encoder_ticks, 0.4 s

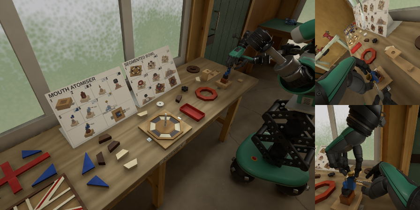R joints 80 43 -84 132 1 -58 118, 495 69 133, 34 70 -63, 91 -7 41, 15, tips 15 26 124, 15 68 126, 6 44 74, -10 40 66, -22 40 60. L joints 141 22 -119 101 103 -104 148, 497 125 162, 0 -1 -100, -15 -99 1, 27, tips 15 -26 125, 24 -68 125, 7 -68 125, -10 -41 66, -22 -39 59. Torso joints 156. Base. Camera -31 1365 789, 56 -54 -63, -69 -72 1
2957,2532,1098,3547,2055,1389,3387,15,15,26,124,15,68,126,6,44,74,-10,40,66,-22,40,60,3650,2294,695,3199,3216,866,3730,27,15,-26,125,24,-68,125,7,-68,125,-10,-41,66,-22,-39,59,156,0,0,2048

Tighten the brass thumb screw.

2955,2533,1097,3545,2053,1392,3389,14,15,26,124,15,68,126,6,44,75,-10,40,66,-22,40,60,3653,2250,661,3130,3299,849,3808,28,15,-26,125,24,-68,125,7,-68,125,-10,-41,66,-22,-39,59,157,0,0,2048
